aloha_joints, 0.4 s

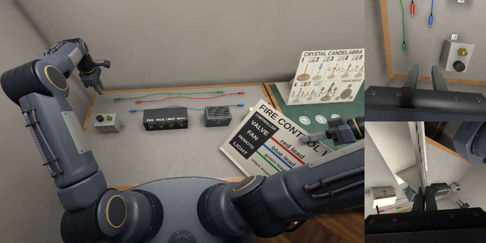R joints 59 14 -7 94 18 88 -99, 257 -458 1058, 15 65 -75, -51 70 50, 3. L joints 8 52 -10 52 -12 72 80, 617 361 984, 0 0 -100, -100 0 0, 27. Torso joints 573. Base. Head -4 58. Camera 42 -6 1572, 53 -4 -85, -7 -100 0
[0.137, 0.908, -0.180, 0.911, -0.207, 1.249, 1.390, 0.24, 1.024, 0.243, -0.130, 1.641, 0.320, 1.538, -1.721, 0.02, 0.573, 0.000, 0.000, 0.000, -0.068, 1.014]

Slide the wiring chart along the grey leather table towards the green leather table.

[0.137, 0.908, -0.180, 0.911, -0.207, 1.249, 1.390, 0.24, 1.172, 0.366, -0.218, 1.395, 0.477, 1.613, -1.650, 0.00, 0.573, 0.000, 0.000, 0.000, -0.066, 1.012]
